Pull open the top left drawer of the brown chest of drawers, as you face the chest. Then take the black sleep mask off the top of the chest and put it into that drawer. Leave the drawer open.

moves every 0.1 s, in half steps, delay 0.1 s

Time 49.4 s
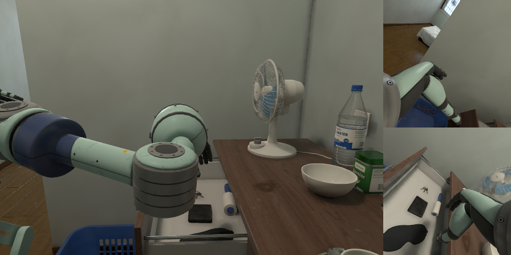C513 R504574448530595499523493597072t515504624i521591625m504590626r488591622e486537340 L325531515589535530540475412096t515512623i521394624m504394625r487393622e264576440

R490458497
R494472499
hold
hold
hold
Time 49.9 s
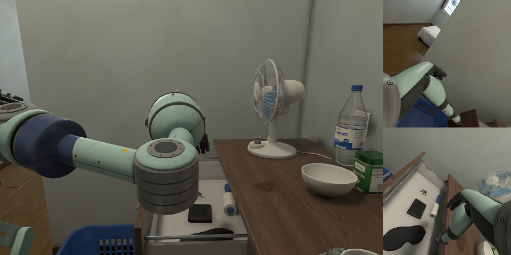C513 R502567447530595499524494597075t515502624i521592625m504592626r487592622e487536341 L325531515589535530540475412096t515512623i521394624m504394625r487393622e264576441

hold
hold
R500498498
hold
hold
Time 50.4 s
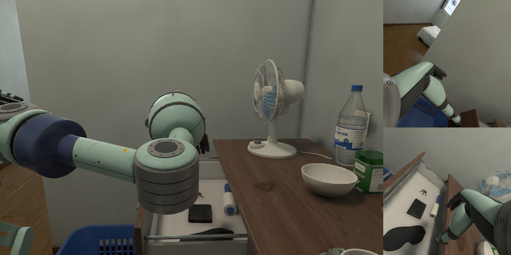C513 R502567447530595499524494597075t515502624i521592625m504592626r487592622e487536341 L325531515589535530540475412096t515512623i521394624m504394625r487393622e264576440

hold
hold
hold
hold
hold
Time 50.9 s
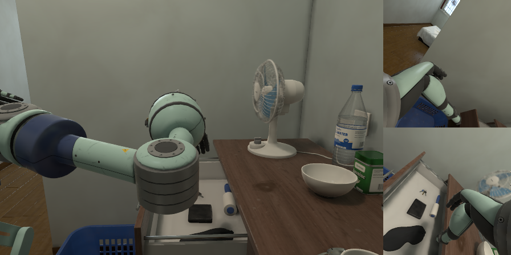C513 R502567448530595499524494597075t515502624i521592625m504592626r487592622e487536341 L325531515589535530540475412096t515512623i521394624m504394625r487393622e264576440

done
